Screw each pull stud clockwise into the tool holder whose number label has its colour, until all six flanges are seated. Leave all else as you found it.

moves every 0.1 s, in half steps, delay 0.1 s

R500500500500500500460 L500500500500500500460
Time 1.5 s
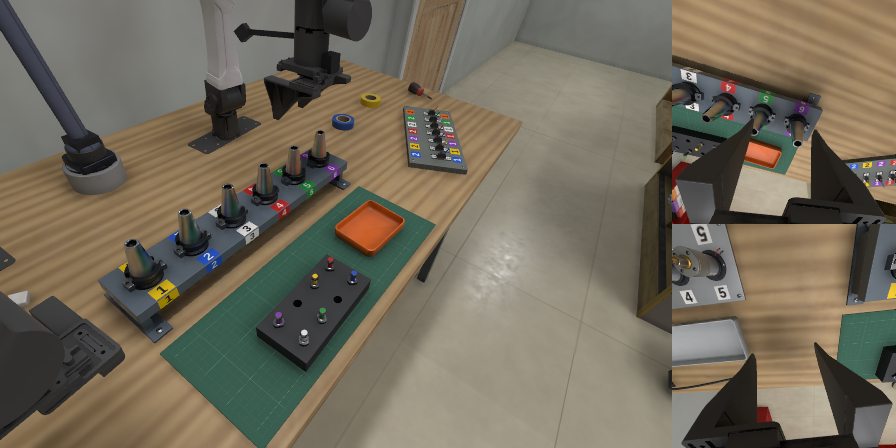C543 R434593282499600502552499586075 L484580409498600501552500586075

R511500507500498497460 L510496503496504495460
R526500520500492490464 L527488509493508488460
R553500537498484481500 L549478517487518480479
R581504561499472473500 L572466527479528471500
R602504583498464466500 L586458531477534465500
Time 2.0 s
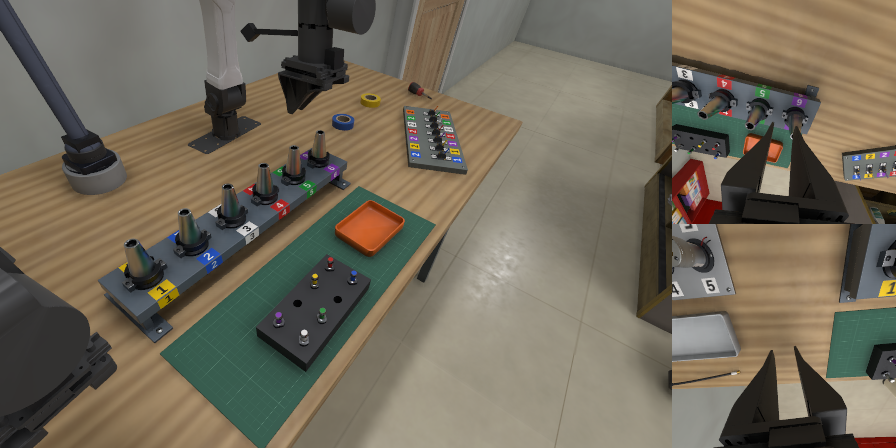C543 R439594285504600501547497588026 L488579411503600497557501582026

R617504602497460461500 L587456533476536463500
R627508611496458457500 L575460527478532466500
R635512615498458456500 L560464521482526474500
R636514614499458457500 L544472514487518480500
R637518611502458460500 L529478508490510487500
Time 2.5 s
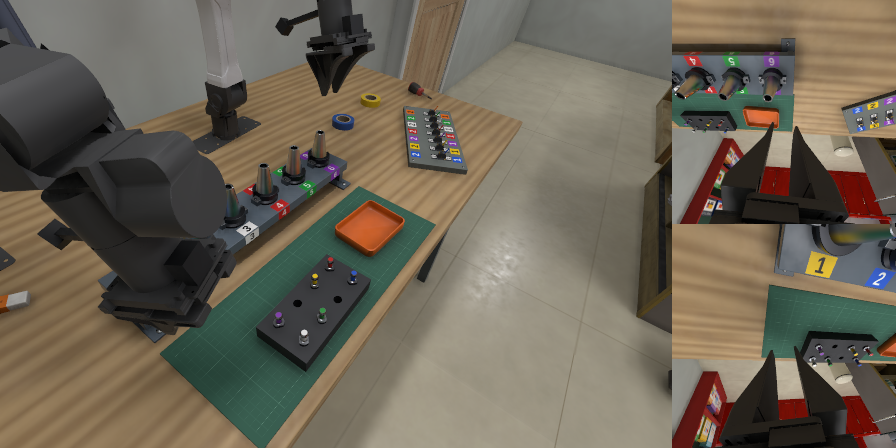C543 R465595306532594504518489598026 L503573417521596481574497567026

R636518609501456463500 L517484505493506491500
R640512608500454462500
R636504607499452460500
R632500605497452461500 L506490498
R616502594498456466500
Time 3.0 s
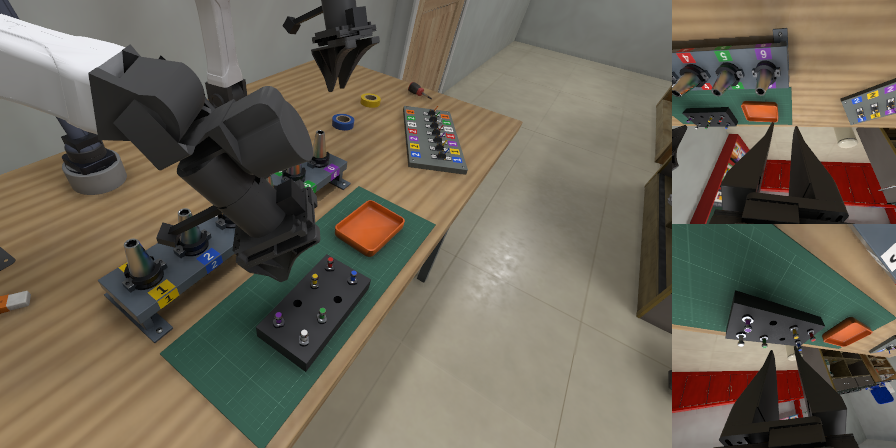C543 R492598328553583518484489598026 L505572418523595478576496565026

R596506579498462471500
R567518559499470480500
R541532539500480490500
R520538525
R511532514
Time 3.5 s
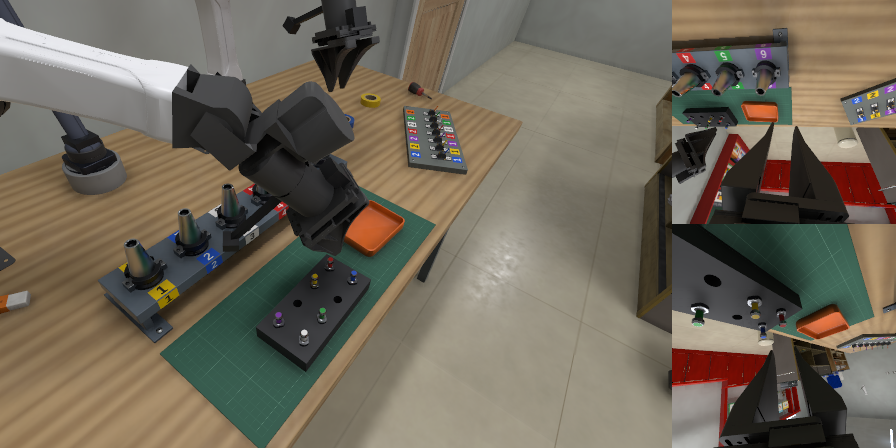C543 R507600340560574529462494592026 L505572418523595478576496565026

R509524511
R502526509
hold
hold
hold
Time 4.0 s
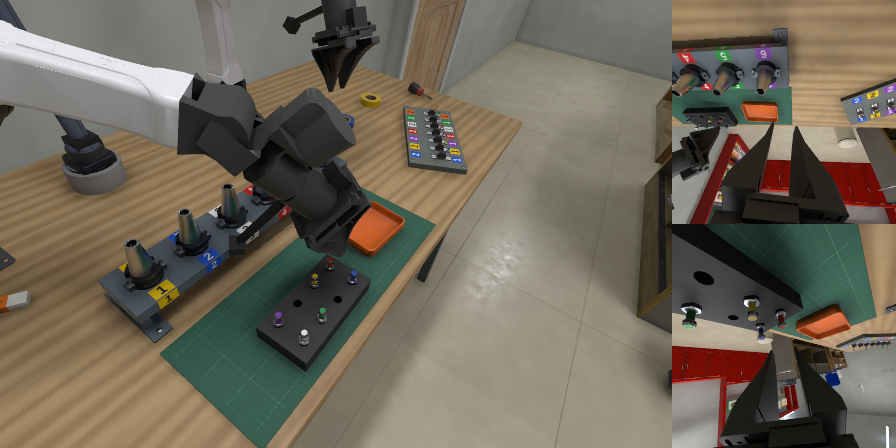C543 R509601341562573530462495592026 L505572418523595478576496565026

R493528511500494500500
R490538513499494498500
R486554511498494501500
R489554509500496503500
R499536508
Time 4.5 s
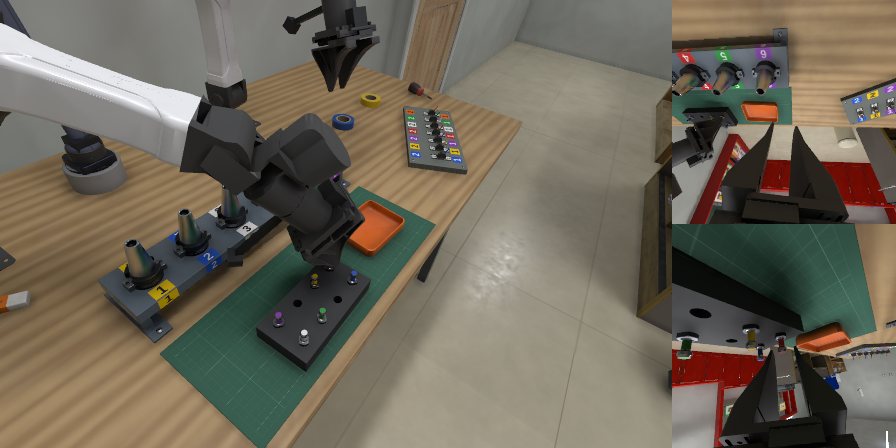C543 R506609341560574530460495592026 L505572418523595478576496565026

R505522509
R503520508
R498522507
hold
R495520507500496503474
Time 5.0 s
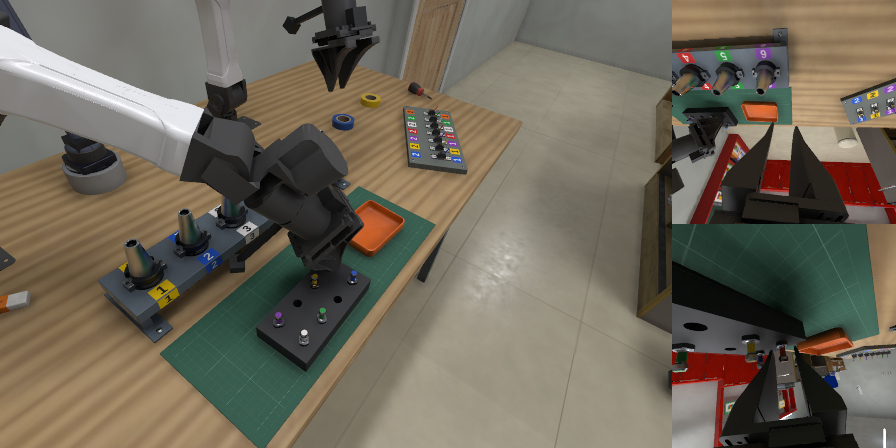C543 R507611341561573530460496592026 L505572418523595478576496565026

hold
hold
R495520507501498504500
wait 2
R501488507500498500500
R503460508500498497500
R503440508502498496500
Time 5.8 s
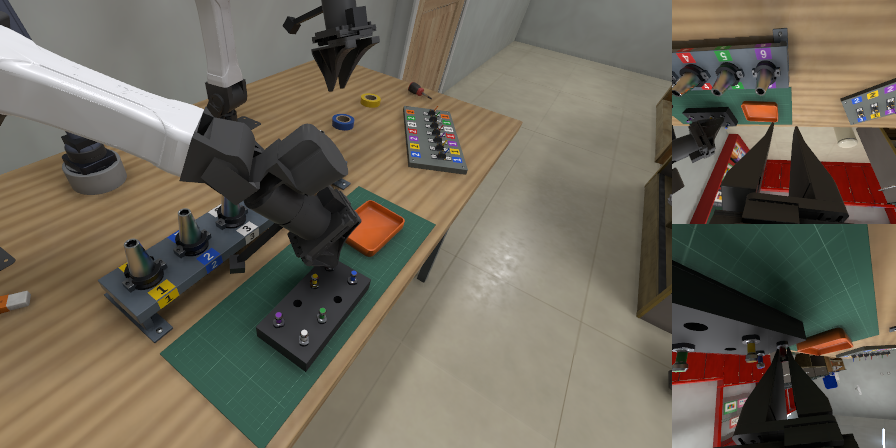C543 R507611341561573530460496591009 L505572418523595478576496565026

R502430509
R493422521500498497500
R480414536499500498500
R450408563498500504500
R424404584498502507500
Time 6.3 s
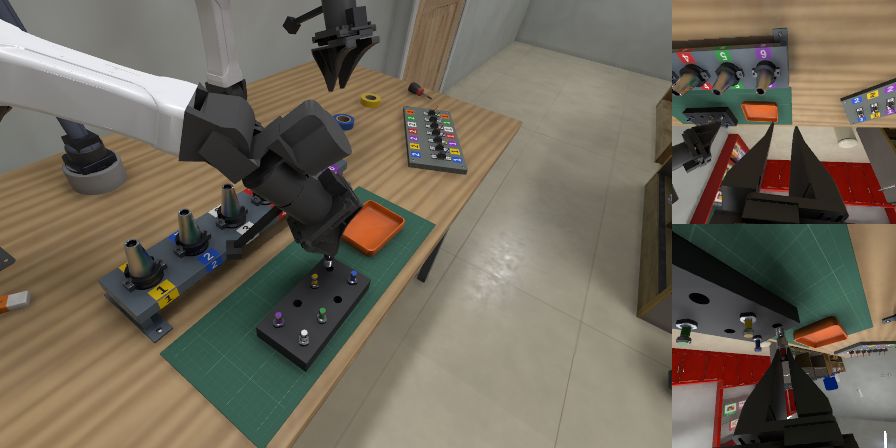C543 R506603343560574530460495592009 L505572418523595478576496565026

R408396596499504506500
R400396600498508501500
R399408595499508498500
R406424588500508497500
R422440575502506496500
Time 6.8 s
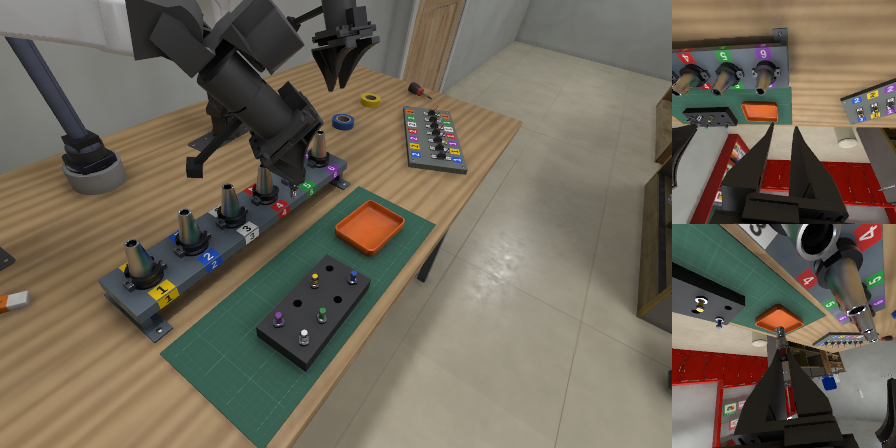C543 R489584363559576528462495593009 L505572418523595478576496565026

R437454563503504495500
R454474545503502495500
R470490526
R484500512502502496500
R495500507
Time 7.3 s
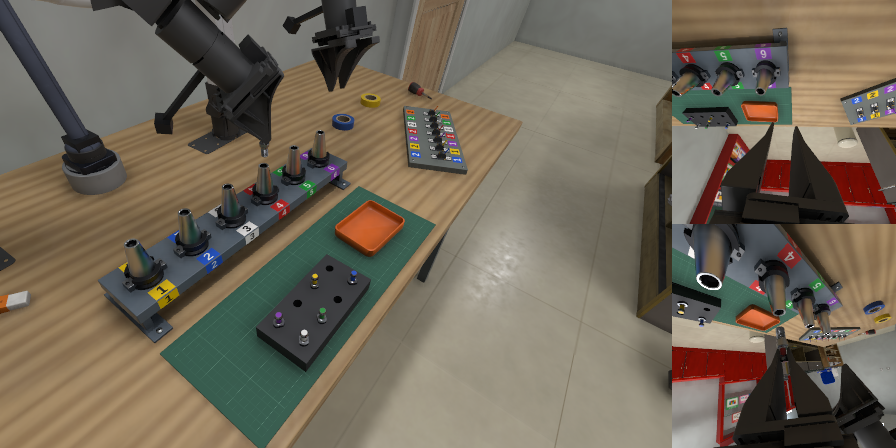C543 R477577375561574528464495593009 L505572418523595478576496565026

hold
R500490503
hold
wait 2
R500492503
R500498503
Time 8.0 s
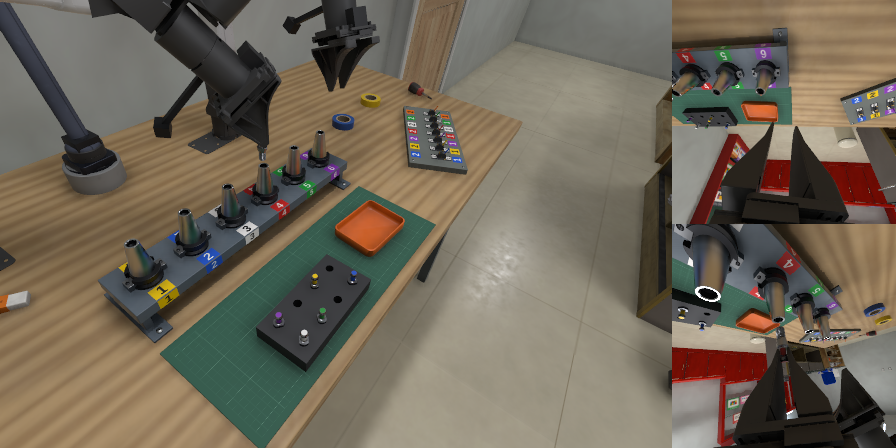C543 R476579375561575527464495593009 L505572418523595478576496565026

R500502503
R501502504
R501502504
R501502504
R500506503
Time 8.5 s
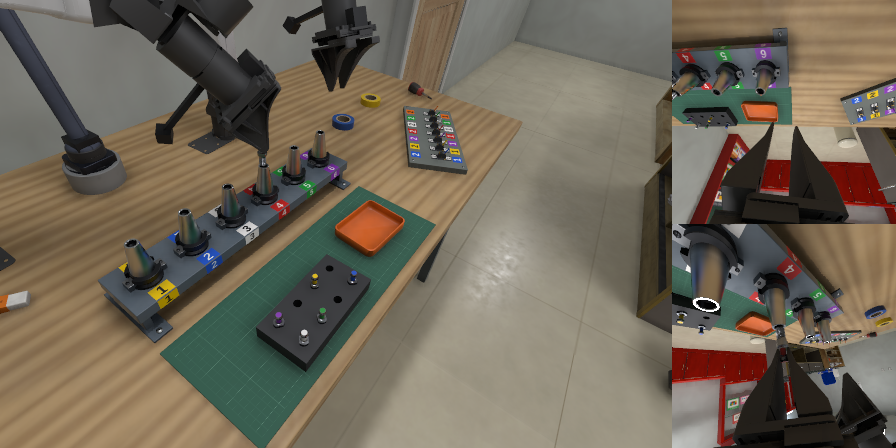C543 R476582375561574528464495593009 L505572418523595478576496565026

R500506503
R497506502
hold
hold
R497494502500500497517
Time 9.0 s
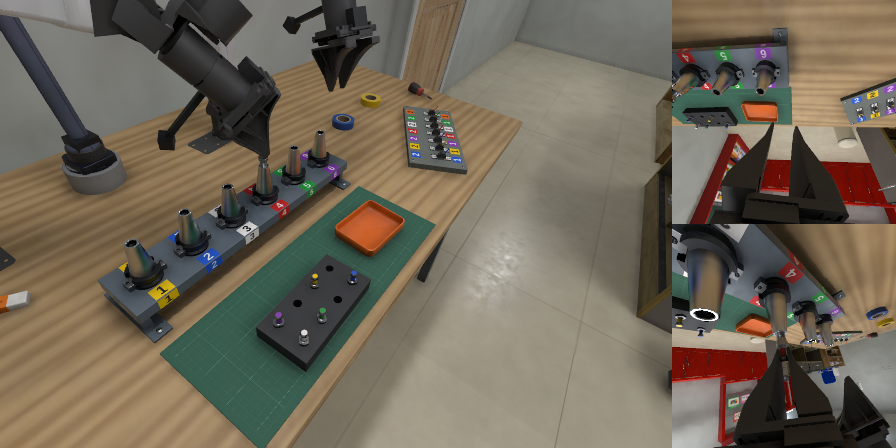C543 R477584375562574528465495593009 L505572418523595478576496565026

hold
hold
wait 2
R500490503500502500500
R501484504
R501472504498500501500
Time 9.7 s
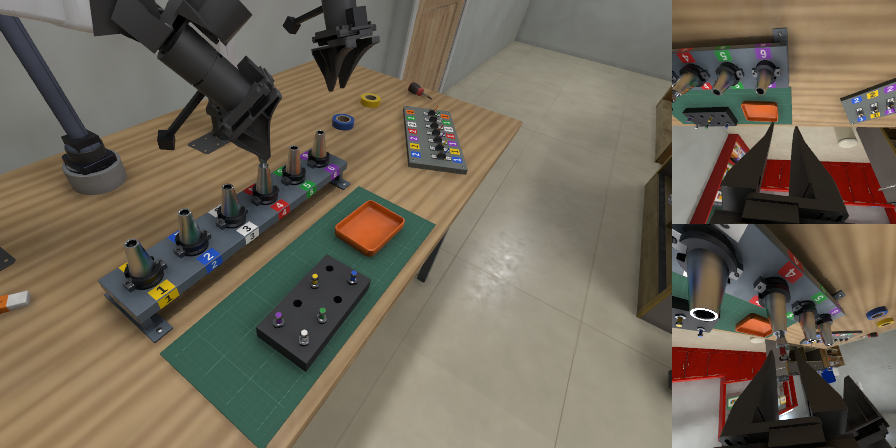C543 R476584375561574527465495593026 L505572418523595478576496565026

R507462502500500500500
R518464483502500499500
R529476459502498499500
R550492422503498498500
R570508388503498495500
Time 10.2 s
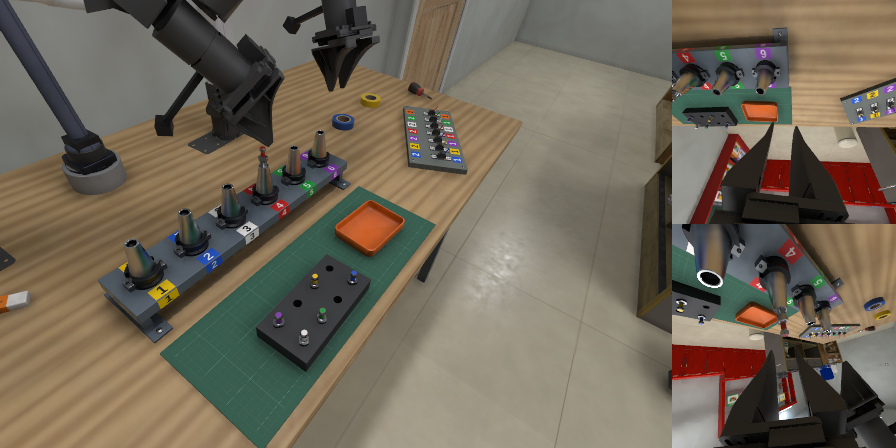C543 R480577370563572529464494593026 L505572418523595478576496565026

R573538363
R568564357502496496500
R560580357502494496500
R559590359502494496500
R563584363501494494500
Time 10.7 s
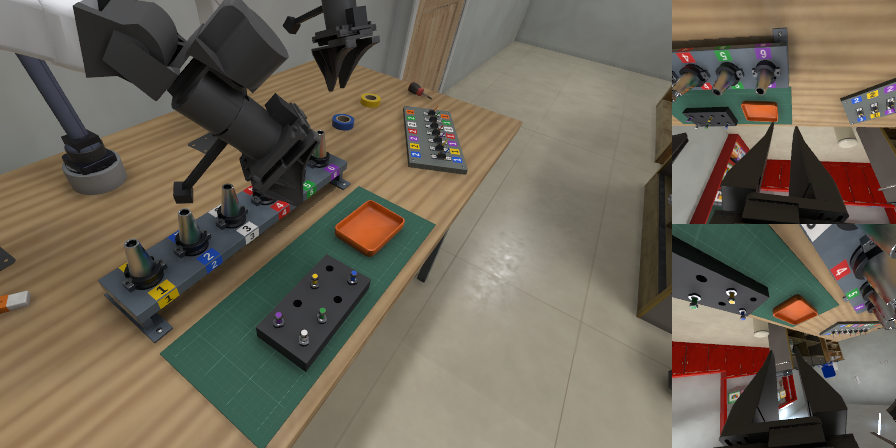C543 R493585344565570531462494592026 L505572418523595478576496565026

R565576369499496493500
R556566384
R548552403501498494500
R533544433
R519542459500498497500
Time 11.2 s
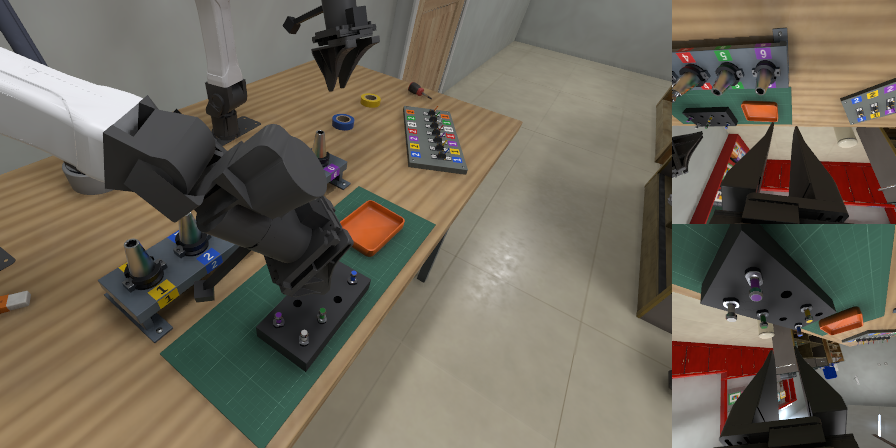C543 R504600321565568533460495592026 L505572418523595478576496565026

R510536477
R505530491
hold
hold
hold
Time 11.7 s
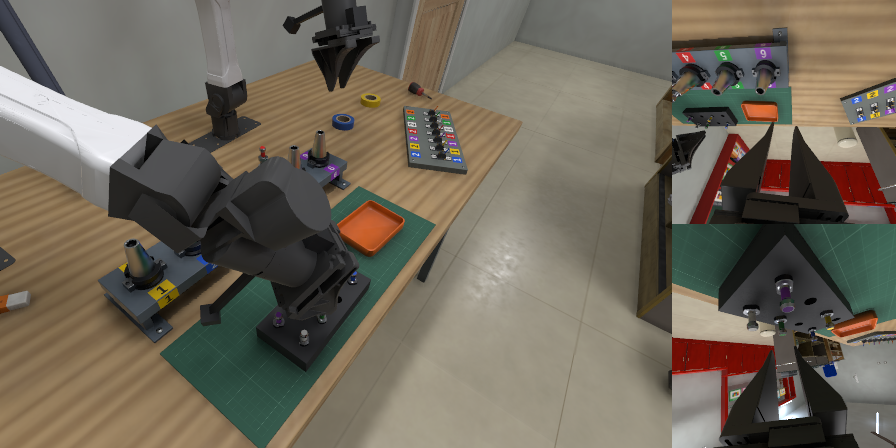C543 R506603317567567532460496592026 L505572418523595478576496565026

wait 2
R495534509504498505500
R494544518
R496552514
R497552510
R497544510
R497534510
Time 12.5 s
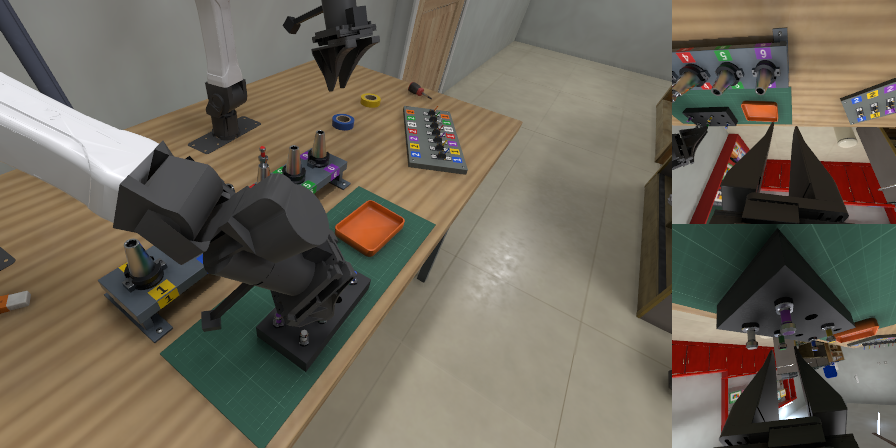C543 R505608318566567533460495591026 L505572418523595478576496565026

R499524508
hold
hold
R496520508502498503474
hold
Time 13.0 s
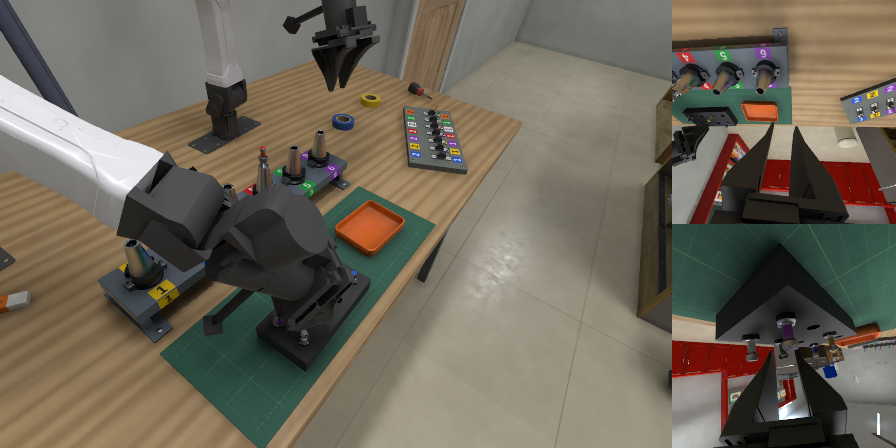C543 R505610318566567533460495591026 L505572418523595478576496565026

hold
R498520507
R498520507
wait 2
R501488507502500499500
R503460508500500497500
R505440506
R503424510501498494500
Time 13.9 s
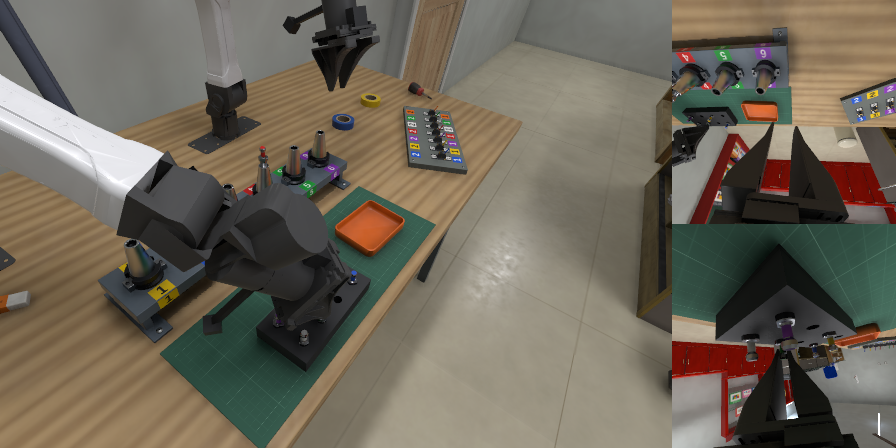C543 R505609318566567533460495591009 L505572418523595478576496565026

R501418524499498493500
R496416544
R489418576498500494500
R481420605
R477412631
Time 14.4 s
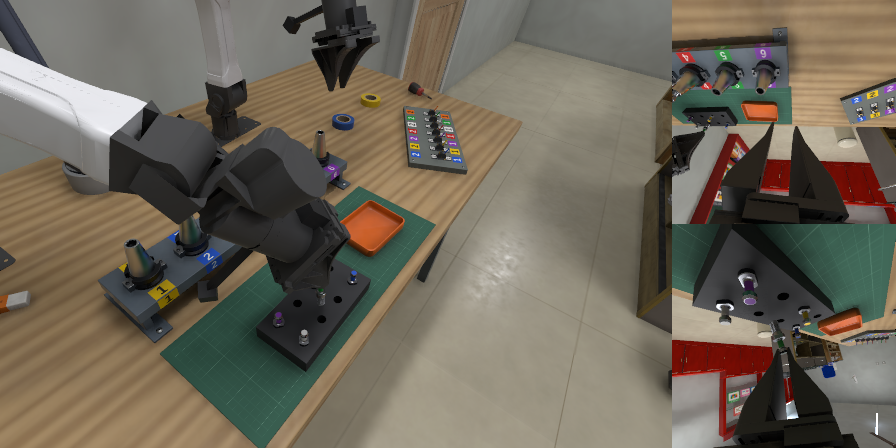C543 R503598326566568533459495591009 L505572418523595478576496565026

R471408646
R464428651499502506500
R466446653499502508500
R465448655499500508500
R469446657498500504500
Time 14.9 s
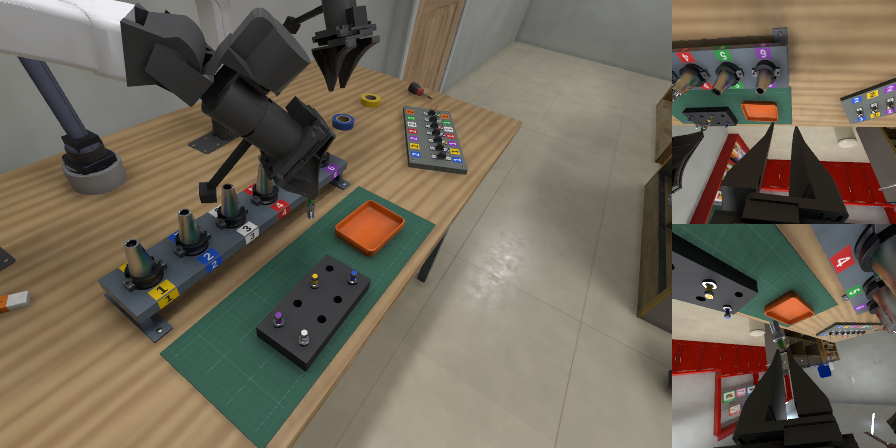C543 R497585357564570532459495591009 L505572418523595478576496565026

R470454652
R470468639500500503500
R470482616
R473488591501500502500
R477492561502500499500
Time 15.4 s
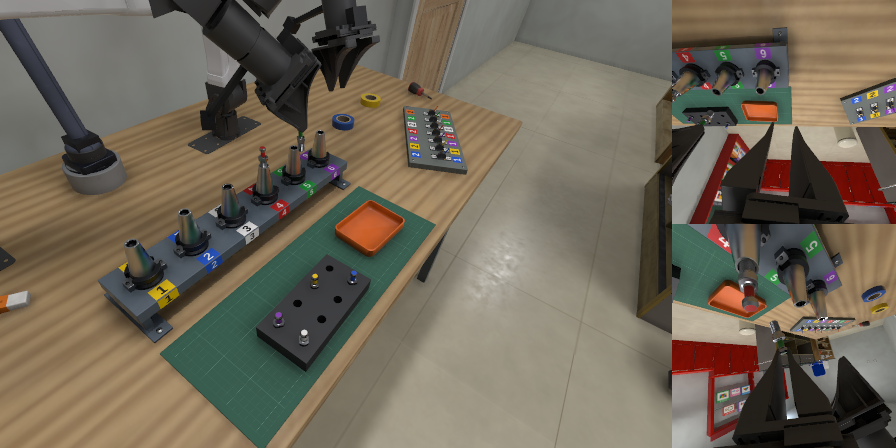C543 R491576385564570533459495591009 L505572418523595478576496565026

R486494537503500495500
R492500519
R496504508
R496498501
hold
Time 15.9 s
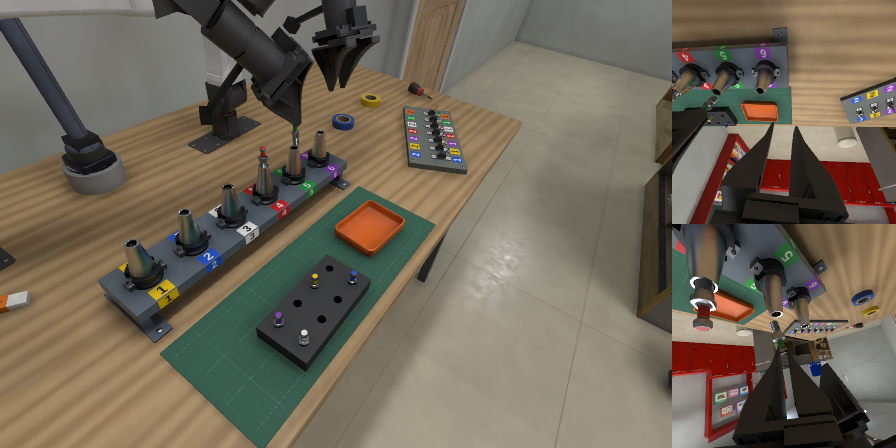C543 R488578392563570534458494591009 L505572418523595478576496565026

hold
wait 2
R504486499509502505500
R506494495517502515500
R506492498523502520500
R509492495523502520500
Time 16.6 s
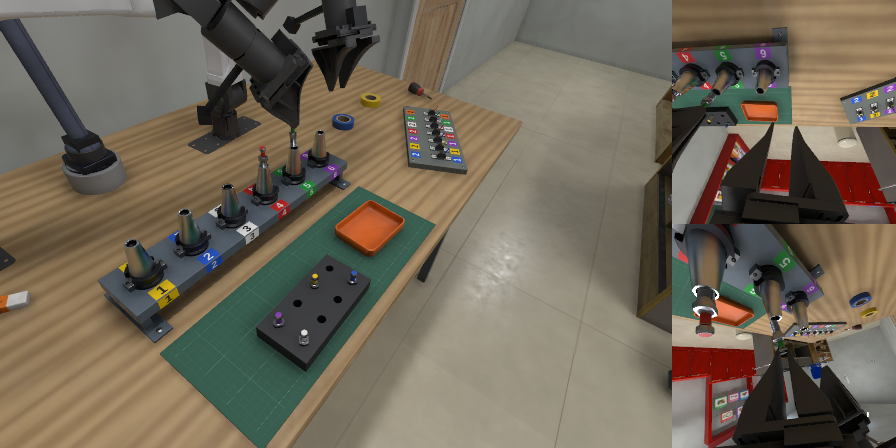C543 R488578391560571536459490590009 L505572418523595478576496565026

R506496495517502512500
R503500495511502504500
R500502497
R499502498
hold
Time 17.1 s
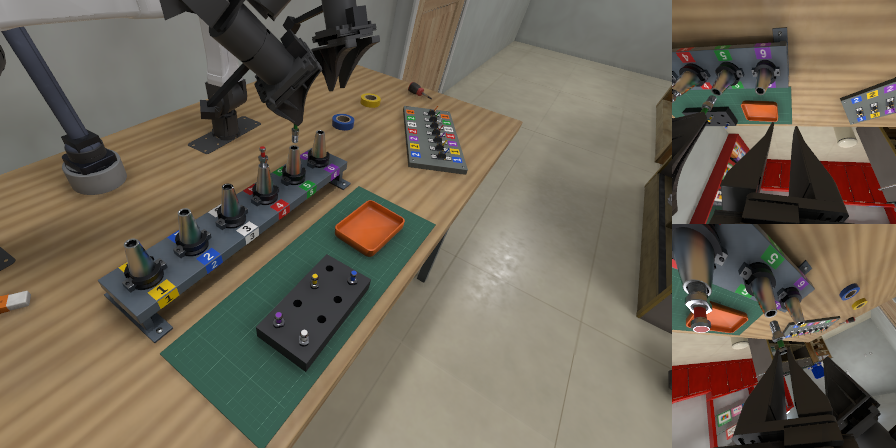C543 R489577391556571543461477589009 L505572418523595478576496565026

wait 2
R495492507503498498500
R493496513
R496498511503498498500
R497494510
R497492510
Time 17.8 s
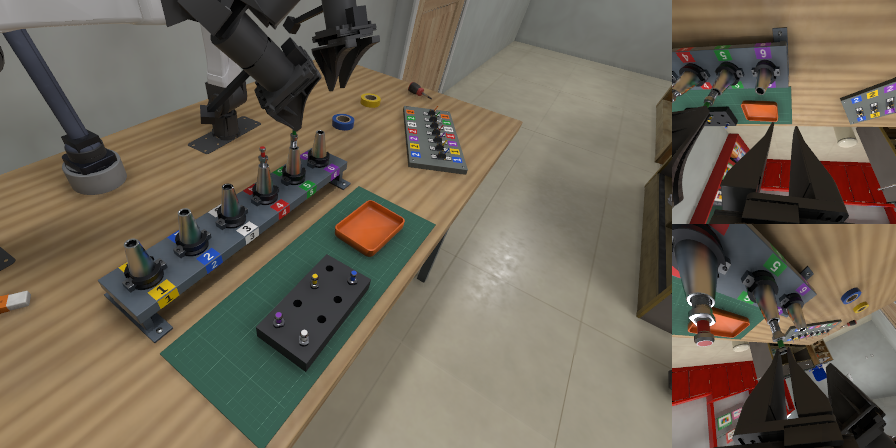C543 R488579391555572543460477589009 L505572418523595478576496565026

R497496510
R496504508
R495508509
R496502508
hold
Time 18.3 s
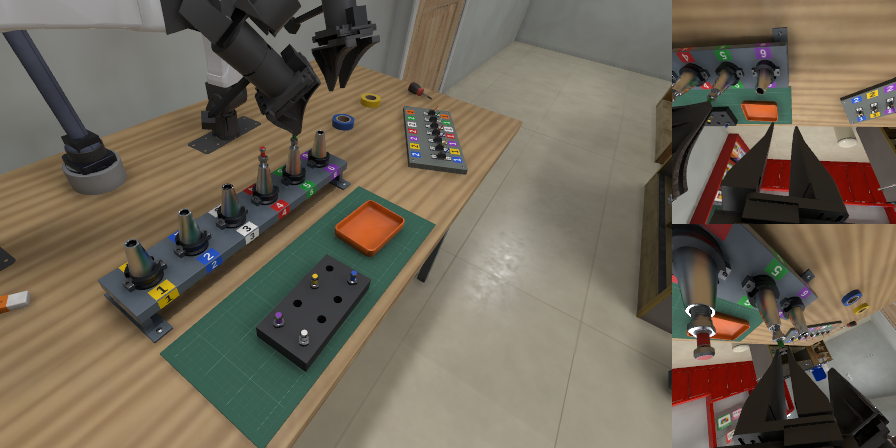C543 R488581392555571544460477589009 L505572418523595478576496565026

hold
R497502510502498499516
hold
hold
R498496507
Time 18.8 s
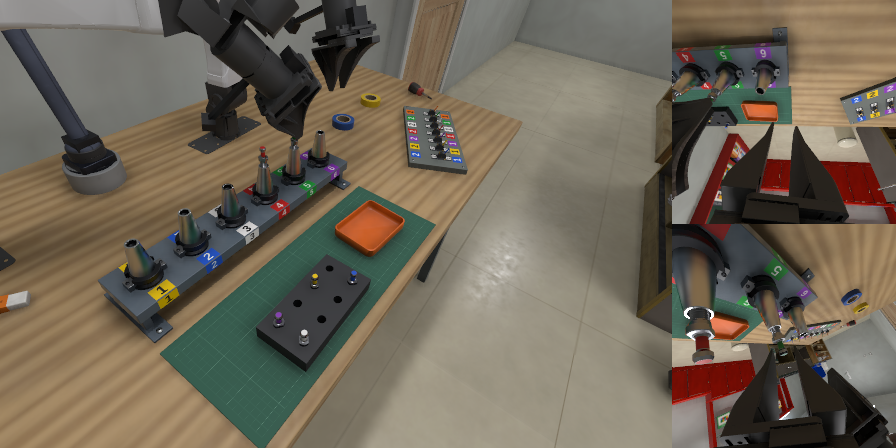C543 R488582392555571544459477588025 L505572418523595478576496565026

R498490507503500500500
R498482507501500502500
R491466492500502503500
R485454466495506504500
R466460435492510509500 L504496486498502497500
R446466403486514514500 L504504466496506498500
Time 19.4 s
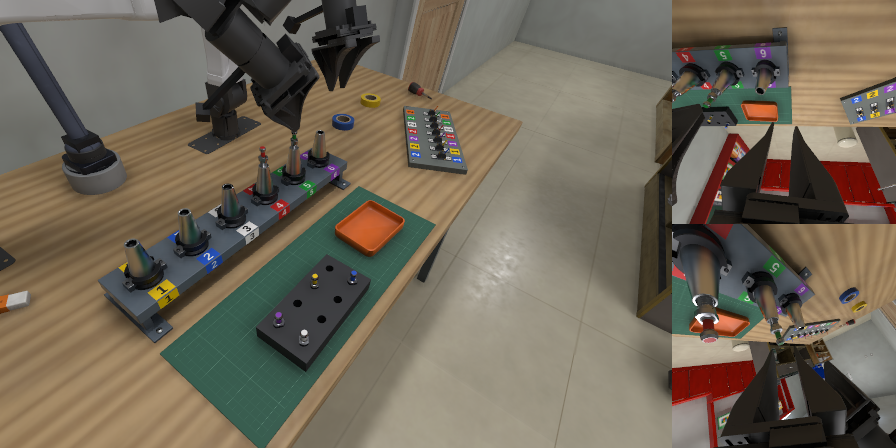C543 R486578389555572542461477589025 L505572418523595478576496565026

R427464379482516517500 L504514438493512498500
R411468369481518518500 L500522403492518499500
R399476366481518521500 L493532373489524499500
R390486368481518521500 L483536350489528499500
R387496368482518522500 L479538335486532498500
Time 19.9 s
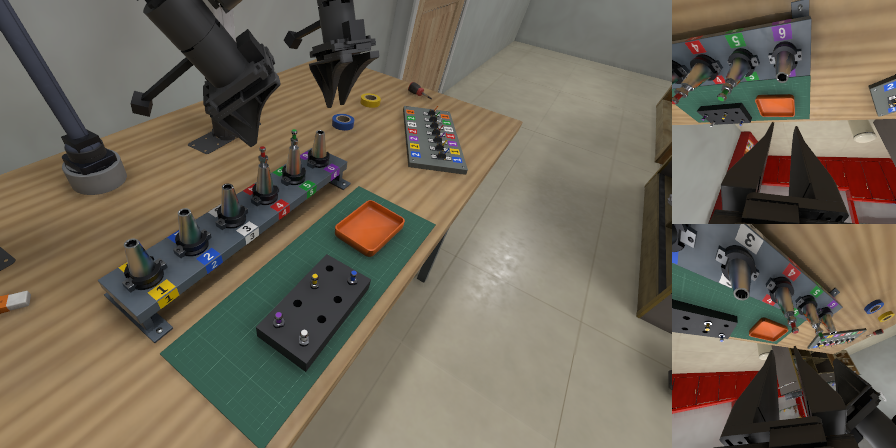C543 R471573365549583526475484596025 L505575402522593471583498556026

R387502365482518522500 L474536326486534501500
R396502373483516521500 L474536326483534501500
R408498387487514518500 L476536325483532501500
R423496410488510514500 L474542326482532499500
R438494429492508512500 L476544325482534497500
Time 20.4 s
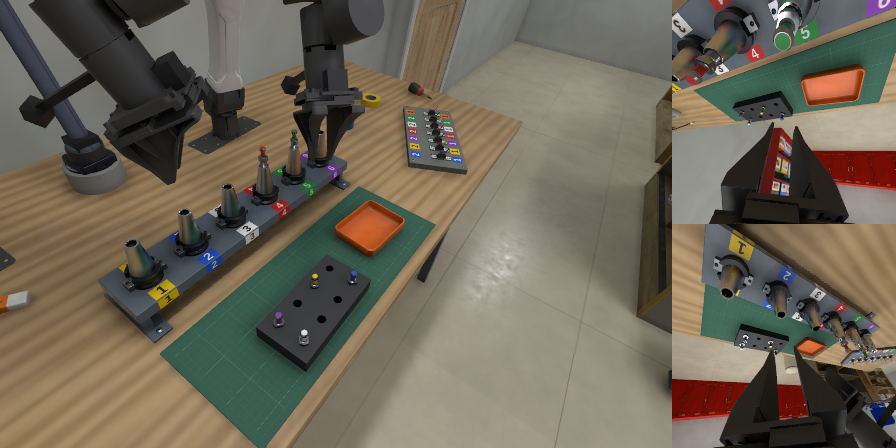C543 R451573339538592511488492599025 L500583368513590458594503535026

R452496449492506509500 L474548326481534495500
R467496465495504507500 L474550326479532493500
R478498479 L472550330477528493500
L469550338475526491500
R488500492 L466546358477522490500
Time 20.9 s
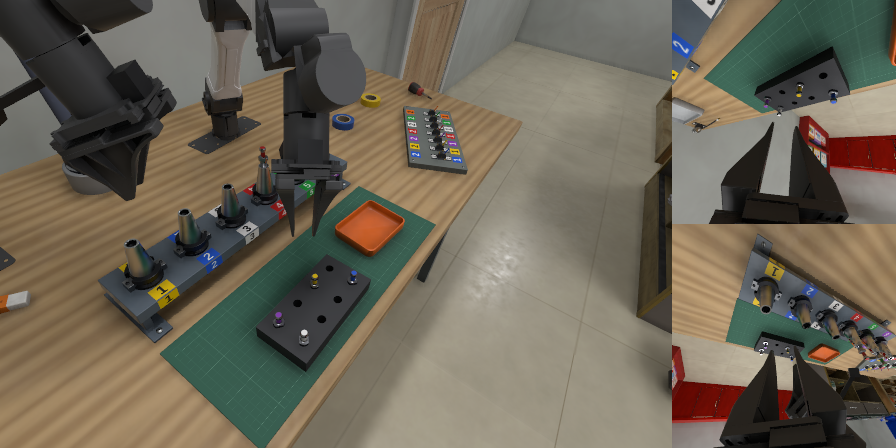C543 R444572331535594507492495600025 L496592333506582444599502514026

L467542381481520492500
L470540414487514493500
L479544448493510498500
L488542472
L493534485
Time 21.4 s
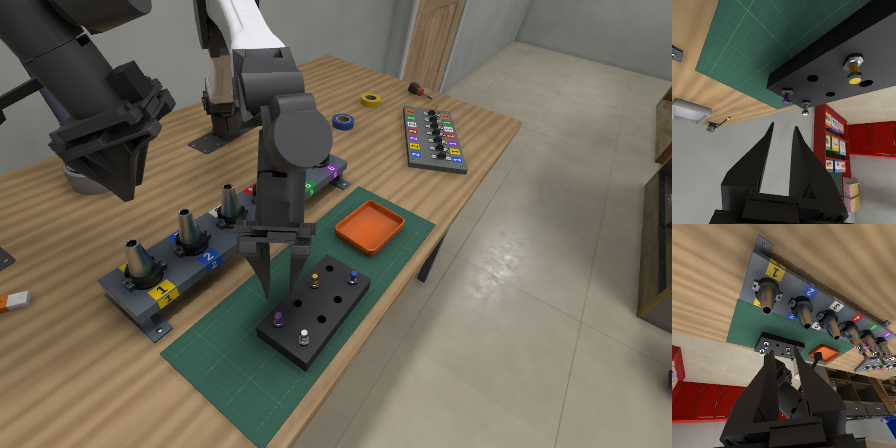C543 R444572331534594507492495600025 L491601314504576435600498504026

L494528492
hold
hold
hold
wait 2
L489536496504502505500
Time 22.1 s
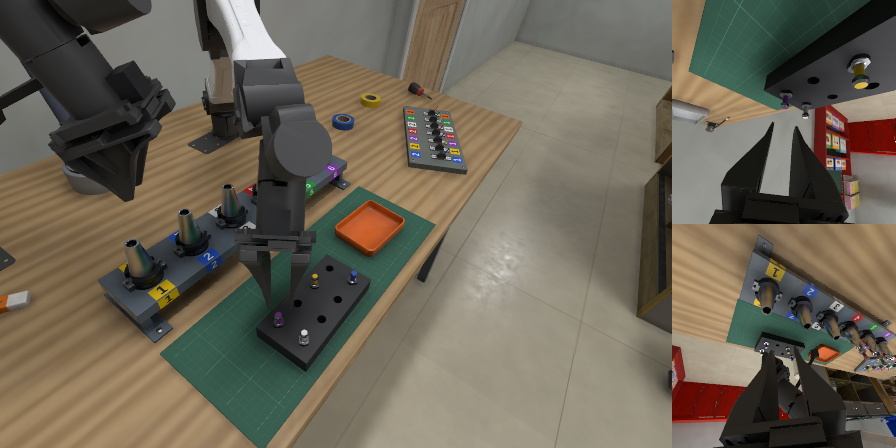C543 R444572331534594507492495600025 L491602314504575434600498504026

L487552493505502506500
L486562496503502508500
L488562497
L489552499
L492542499
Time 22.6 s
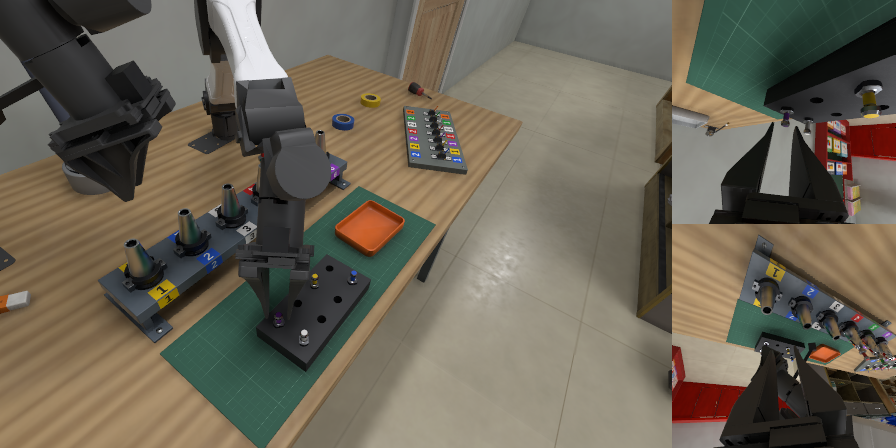C543 R444572331534594507492495600025 L490609313502576435600500503026

L492534499
L490528500
hold
L490520500502502503474
hold
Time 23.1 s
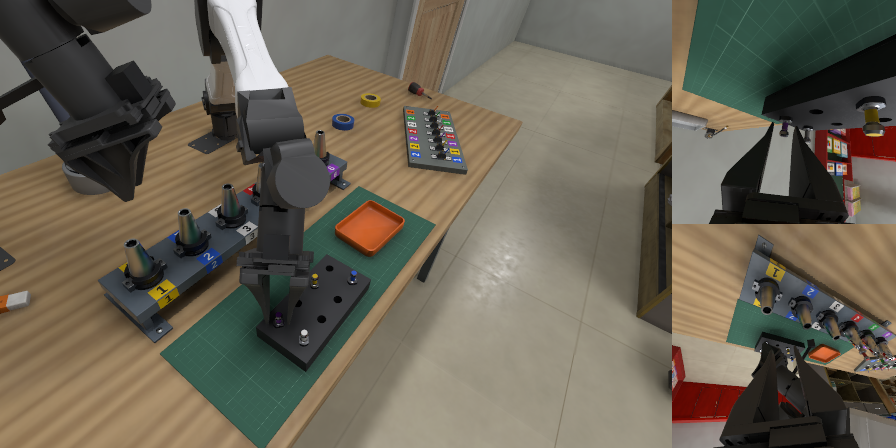C543 R444572331534594507492495600025 L490611313502576435600500503026

hold
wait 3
L493488495498502501500
L494458492496502501500
L494440492
L495430497497500500500
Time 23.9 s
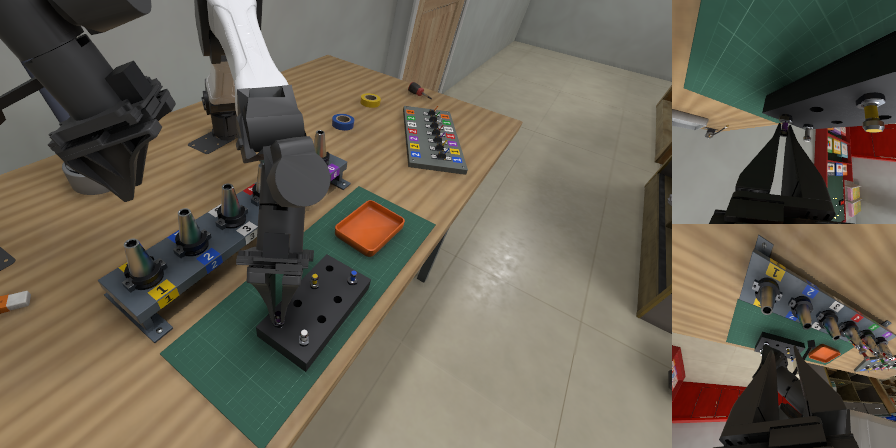C543 R444572331534594507492495600025 L490610313502576435600500503010

L507436515500488500500
L520448541506472501500
L523444564510454500500
L527438588513438500500
L530436614514424499500
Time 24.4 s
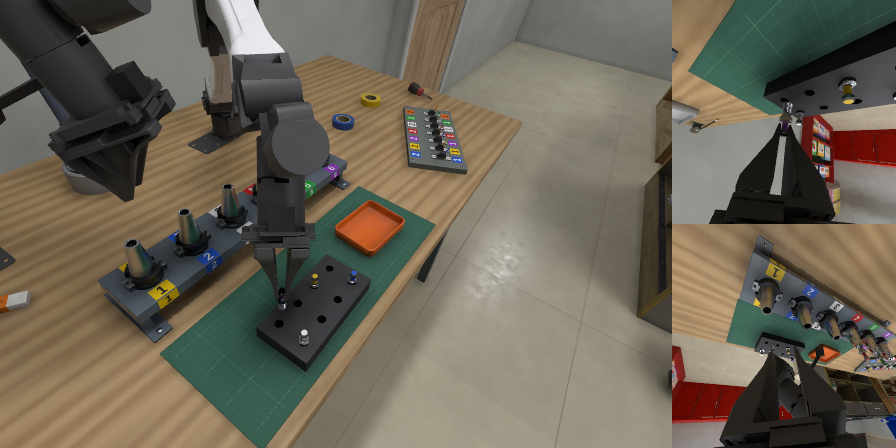C543 R444572331534594507492495600025 L492602320512579440598500520010

L527438634515414496500
L521442649512410493500
L515446657510410490500
L513448664507410487500
L512448667504410486500
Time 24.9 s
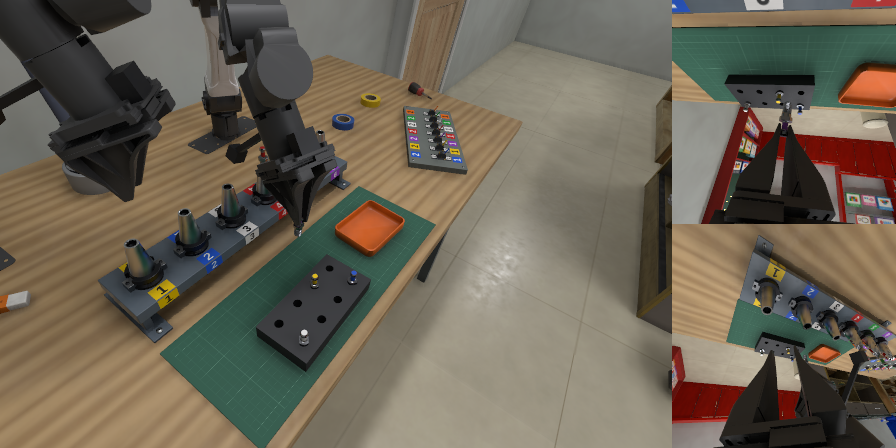C543 R444572331534594507492495600025 L497590347546582466568493573010

L513450674502410486500
L514452678500410484500
L514454681498410484500
L513456677498414484500
L511462665496420485500
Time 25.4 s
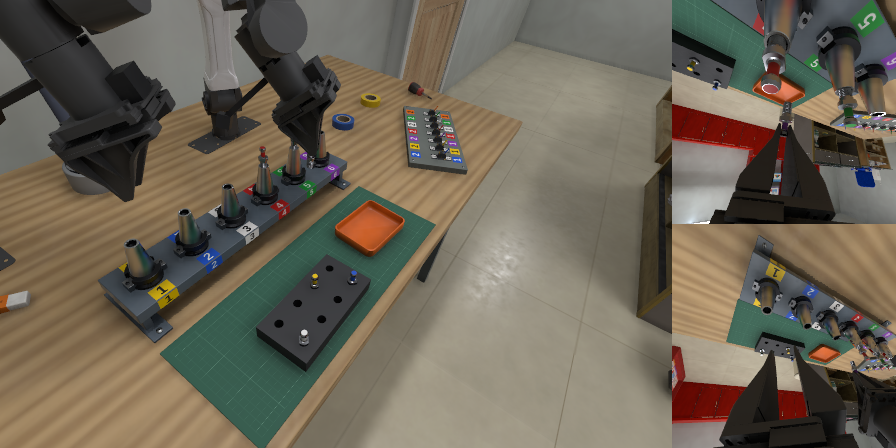C543 R444572331534594507492495600025 L500580386565576507502489599010

L507468647496428485500
L503476620497440487500
L501482594498452488500
L501494566498468491500
L501506540498482494500
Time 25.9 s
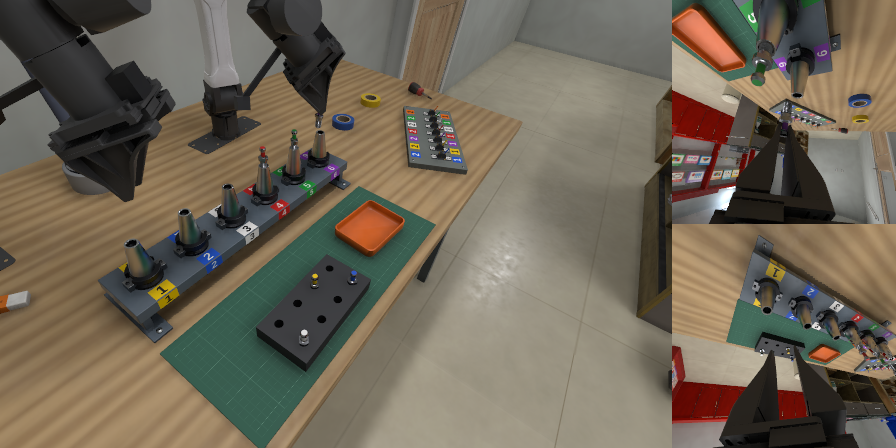C543 R444572331534594507492495600025 L501576408563571531463493593010

L500510523
L502510512
hold
hold
L504496505499496496500
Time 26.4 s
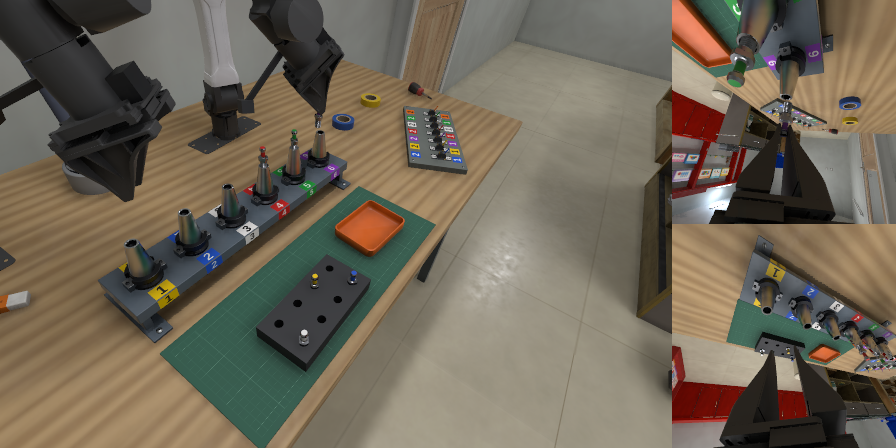C543 R444572331534594507492495600025 L501578411562571533459493591010

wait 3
L507496502
L512496498502500496500
L516496498
L516498498
L513504500502498499500
